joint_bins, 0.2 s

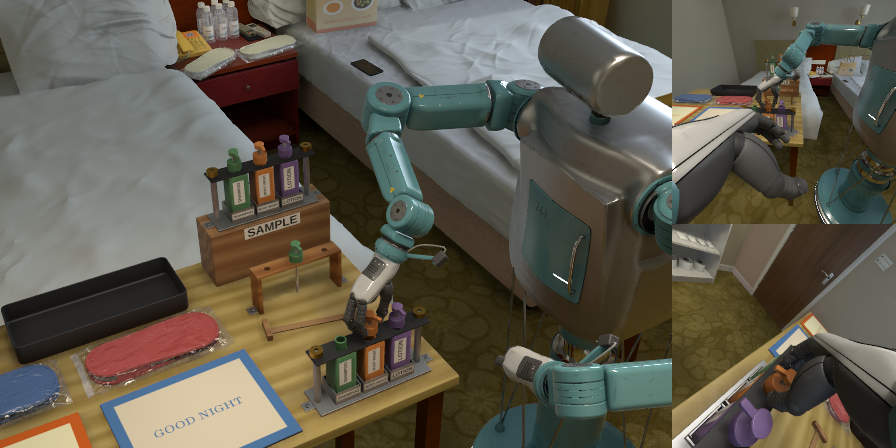R joints 105 17 -109 99 53 -60 81, 543 -5 152, 2 0 -100, 96 27 2, 27, tips 15 26 124, 24 67 125, 6 68 125. L joints 80 71 -69 87 136 -89 -31, 401 320 252, -56 -32 -77, -50 86 0, 58, tips 15 -10 124, 24 -83 125, 7 -83 125. Torso joints 286. Base. Camera 1083 1096 1220, -33 -76 -56, -92 40 -1

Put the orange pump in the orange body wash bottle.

130 129 130 129 131 126 126 79 128 126 128 128 130 128 128 130 128 128 128 128 128 128 128 128 155 128 128 128 128 128 128 128 128 128 128 128 128 128
